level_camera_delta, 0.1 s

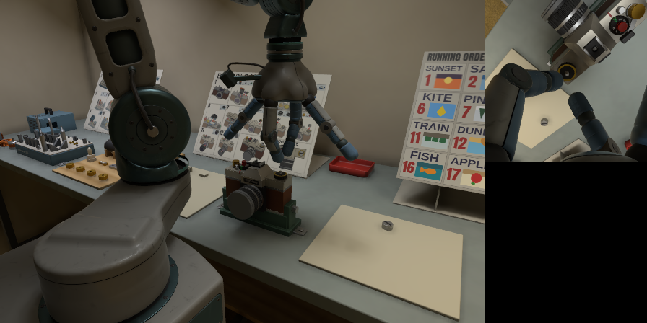R 70 185 550, 0 100 0, 56 0 83, 16, tips 0 -18 158, 124 0 139, 0 17 157, -124 0 139. Base. Camera 350, -1 35 94, 100 3 0

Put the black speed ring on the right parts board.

R497501500500500501501t500501499i500500500m500500500r500500500 B500500500
